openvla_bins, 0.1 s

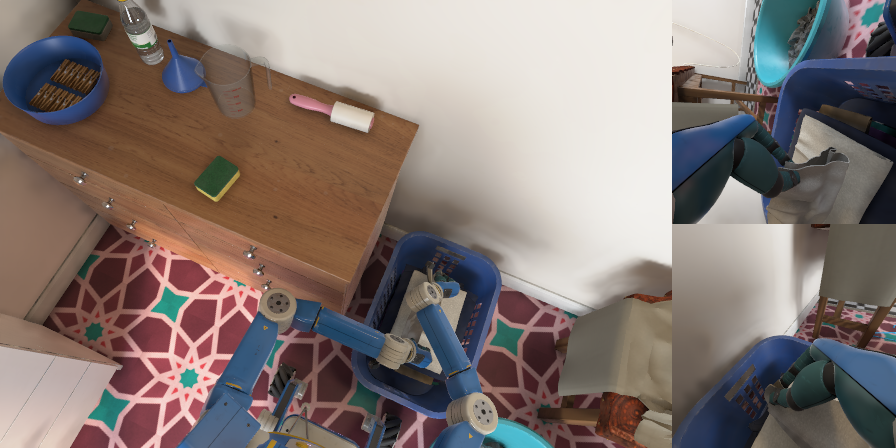R 342 168 1466, -2 -30 95, 94 32 12, 0, tips 15 37 126, 17 50 125, 6 45 63. L 247 369 1386, 12 -19 97, -82 -57 -1, 0, tips 15 -31 124, 18 -46 124, 7 -45 66. Base. Camera 1791, 2 -37 -93

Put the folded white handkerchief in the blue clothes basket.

130 132 136 128 128 128 0 128 128 128 128 128 128 128 128 128 130 132 136 128 128 128 0 128 128 128 128 128 128 128 128 128 128 128 128
